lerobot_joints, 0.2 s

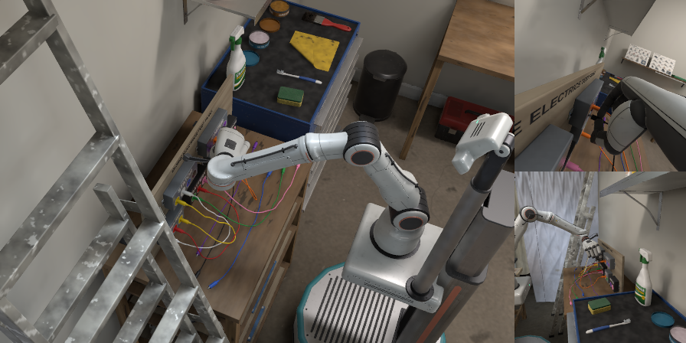R joints -21 29 90 -90 94 108, 712 6 196, 32 -33 -89, 2 -94 35, 0, tips 25 48 155, 27 74 156, 9 64 89, -15 61 79, -31 59 72. Torso joints 517. Base. Camera 177 1174 1737, 20 -58 -79, -92 -38 5
{"j1.pos": -21.2, "j2.pos": 29.0, "j3.pos": 89.5, "j4.pos": -90.4, "j5.pos": 94.2, "j6.pos": 108.2, "grip.pos": 0, "thumb_x.pos": 25.0, "thumb_y.pos": 48.5, "thumb_z.pos": 154.9, "index_x.pos": 26.5, "index_y.pos": 74.3, "index_z.pos": 156.5, "middle_x.pos": 9.3, "middle_y.pos": 64.1, "middle_z.pos": 88.8, "ring_x.pos": -14.7, "ring_y.pos": 61.4, "ring_z.pos": 79.2, "little_x.pos": -31.4, "little_y.pos": 59.5, "little_z.pos": 72.1, "t1.pos": 516.8, "forward.pos": 0.0, "left.pos": 0.0, "turn_left.pos": 0.0}

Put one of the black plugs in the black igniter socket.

{"j1.pos": -21.1, "j2.pos": 29.5, "j3.pos": 88.8, "j4.pos": -90.5, "j5.pos": 94.0, "j6.pos": 108.2, "grip.pos": 0, "thumb_x.pos": 25.3, "thumb_y.pos": 53.4, "thumb_z.pos": 153.1, "index_x.pos": 27.5, "index_y.pos": 68.3, "index_z.pos": 152.5, "middle_x.pos": 9.3, "middle_y.pos": 64.1, "middle_z.pos": 88.9, "ring_x.pos": -15.0, "ring_y.pos": 61.6, "ring_z.pos": 78.6, "little_x.pos": -30.5, "little_y.pos": 59.4, "little_z.pos": 72.5, "t1.pos": 516.8, "forward.pos": 0.0, "left.pos": 0.0, "turn_left.pos": 0.0}
